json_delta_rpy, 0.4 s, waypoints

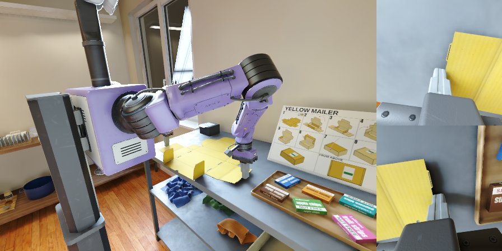R 476 -293 25, 1 -7 -100, 0 -100 7, 0. L 471 289 26, 0 7 -100, 1 -100 -7, 0. Base. Camera -155 -670 469, 63 73 -27, 74 -67 -8

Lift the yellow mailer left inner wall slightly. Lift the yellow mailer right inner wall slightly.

{"right": {"position": {"x": -2.9, "y": 25.6, "z": 41.2}, "rotation": {"roll": 0.8, "pitch": 0.5, "yaw": -0.3}}, "left": {"position": {"x": 1.3, "y": -25.0, "z": 40.9}, "rotation": {"roll": -1.0, "pitch": -0.2, "yaw": -0.5}}, "base": {"forward": -0.1, "left": 0.0, "turn_left": 0.0}}
